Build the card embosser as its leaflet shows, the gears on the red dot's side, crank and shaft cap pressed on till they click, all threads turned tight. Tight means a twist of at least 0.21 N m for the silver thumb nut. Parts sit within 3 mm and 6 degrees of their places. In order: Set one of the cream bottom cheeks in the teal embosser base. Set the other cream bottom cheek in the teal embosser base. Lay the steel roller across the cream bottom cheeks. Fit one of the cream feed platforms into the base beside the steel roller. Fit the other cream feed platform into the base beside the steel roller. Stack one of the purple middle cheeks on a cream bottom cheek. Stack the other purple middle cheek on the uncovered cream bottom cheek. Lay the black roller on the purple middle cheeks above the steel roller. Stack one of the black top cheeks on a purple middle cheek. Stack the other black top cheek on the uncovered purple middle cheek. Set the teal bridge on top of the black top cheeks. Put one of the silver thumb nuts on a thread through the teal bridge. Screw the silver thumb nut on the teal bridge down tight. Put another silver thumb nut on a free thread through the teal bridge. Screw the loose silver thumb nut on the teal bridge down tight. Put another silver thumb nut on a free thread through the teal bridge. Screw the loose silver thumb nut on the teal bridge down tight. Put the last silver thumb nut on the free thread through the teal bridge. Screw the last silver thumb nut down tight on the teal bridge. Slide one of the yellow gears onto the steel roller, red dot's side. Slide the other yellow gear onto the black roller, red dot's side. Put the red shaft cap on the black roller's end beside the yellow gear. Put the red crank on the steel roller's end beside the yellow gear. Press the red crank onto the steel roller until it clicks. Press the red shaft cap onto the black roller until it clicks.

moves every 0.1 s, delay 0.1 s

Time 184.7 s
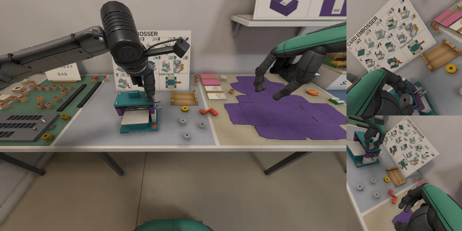C546 R556536307500600500453500588024t515527625i523566626m506567626r490541566l479539559e624524235 L479556332499600501508501400019t516471624i524439625m506437625r490457556l478458551e401525282 E500532

L500504500
hold
hold
L500500500
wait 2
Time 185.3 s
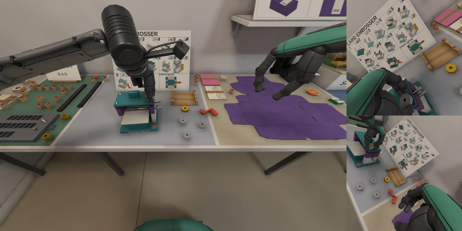C546 R556536308500600500453500588024t515527625i523566626m506567626r490541566l479539559e624524235 L479557332499600501508501400019t516471624i524439625m506437625r490457556l478458551e401526282 E500532

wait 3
L500500500500508500500
L500500500500517500500
L499500500500521500500
L500500500500521500500
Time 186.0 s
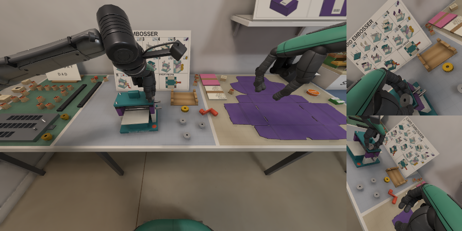C546 R556536308500600500453500588024t515527625i523566626m506567626r490541566l479539559e624524235 L479557332499600501497501400019t516471624i524439625m506437625r490457556l478458551e398526280 E500532

L500500500500521500500t499483495i499506498
L500500500500519499500
L500500500500512499500
hold
